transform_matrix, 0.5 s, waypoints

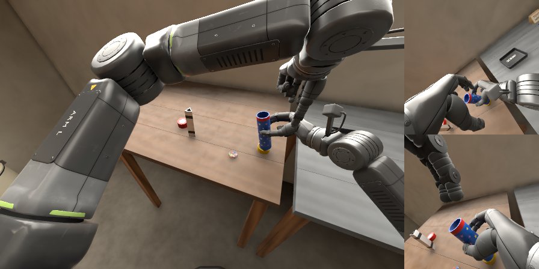R 588 11 114, 0 88 -47, 100 0 1, 33, tips 15 22 124, 24 70 126, 6 70 126, -10 43 56, -22 42 51. L 519 -37 246, 0 0 -100, -100 0 0, 75, tips 15 -1 124, 24 -89 125, 6 -92 125, -10 -40 66, -22 -39 59. Base. Head 23 36. Camera 159 33 483, 63 31 -71, 38 -92 -7
right matrix: -0.008 1.000 0.004 0.588 0.466 0.000 0.885 0.011 0.885 0.009 -0.466 0.114; gripper: 0.033; thumb: 0.015 0.022 0.124; index: 0.024 0.070 0.126; middle: 0.006 0.070 0.126; ring: -0.010 0.043 0.056; little: -0.022 0.042 0.051
left matrix: 0.001 -1.000 -0.002 0.519 -1.000 -0.001 0.001 -0.037 -0.001 0.002 -1.000 0.246; gripper: 0.075; thumb: 0.015 -0.001 0.124; index: 0.024 -0.089 0.125; middle: 0.006 -0.092 0.125; ring: -0.010 -0.040 0.066; little: -0.022 -0.039 0.059
base: 0.000 0.000 0.000
head: 0.398 0.631

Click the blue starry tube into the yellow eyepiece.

right matrix: -0.005 1.000 0.001 0.588 0.456 0.001 0.890 0.016 0.890 0.005 -0.456 0.111; gripper: 0.018; thumb: 0.016 0.036 0.122; index: 0.023 0.062 0.124; middle: 0.006 0.062 0.123
left matrix: 0.001 -1.000 -0.002 0.519 -1.000 -0.001 0.000 -0.037 0.000 0.002 -1.000 0.247; gripper: 0.031; thumb: 0.015 -0.022 0.124; index: 0.024 -0.065 0.125; middle: 0.006 -0.068 0.125; little: -0.021 -0.039 0.059
